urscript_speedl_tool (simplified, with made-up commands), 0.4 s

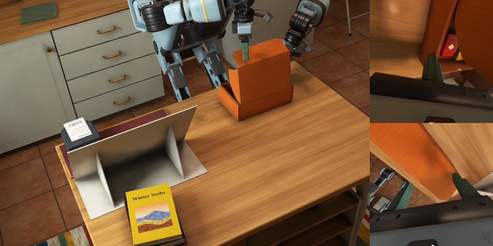R 145 906 1477, 3 100 -6, -9 -6 -99, 89. L 291 1077 1587, -39 90 -21, -80 -44 -39, 0. Base. Camera 1163, -5 64 77, 100 9 0

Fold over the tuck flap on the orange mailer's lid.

right: speedl(in_tool([0.000, 0.000, 0.032, 0.00, 0.00, 0.01]), a=5)
right: rq_move(49)
left: speedl(in_tool([0.037, 0.016, -0.078, -0.11, -0.01, 0.02]), a=5)
left: rq_move(255)
set_base([0.000, 0.000, 0.000])
